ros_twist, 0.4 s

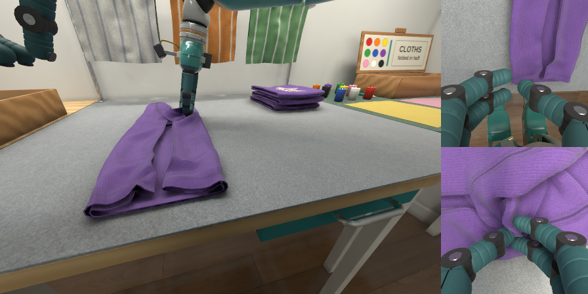R 606 -45 817, -1 20 -98, 99 -13 -4, 0, tips 0 -7 146, 12 7 148, -12 3 146. L 386 103 936, 1 -18 -98, 0 -98 18, 5, tips 0 12 146, 12 -11 146, -12 -11 146. Base. Head -15 28. Camera 181 -24 920, 85 -23 -47, -26 -97 0

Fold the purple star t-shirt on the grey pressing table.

right_twist: {linear: {x: -0.015, y: -0.014, z: 0.002}, angular: {x: 0.00, y: 0.10, z: -0.45}}
right_gripper: {position: 0.000}
right_thumb: {thumb_x: 0.000, thumb_y: 0.000, thumb_z: 0.000}
right_index: {index_x: 0.000, index_y: 0.000, index_z: 0.000}
right_middle: {middle_x: 0.000, middle_y: 0.000, middle_z: 0.000}
left_twist: {linear: {x: 0.000, y: 0.000, z: 0.000}, angular: {x: 0.00, y: 0.00, z: 0.00}}
left_gripper: {position: 0.006}
left_thumb: {thumb_x: 0.000, thumb_y: 0.000, thumb_z: 0.000}
left_index: {index_x: 0.000, index_y: 0.000, index_z: 0.000}
left_middle: {middle_x: 0.000, middle_y: 0.000, middle_z: 0.000}
cmd_vel: {linear: {x: 0.000, y: 0.000}, angular: {z: 0.000}}
head: {pan: 0.00, tilt: 0.00}
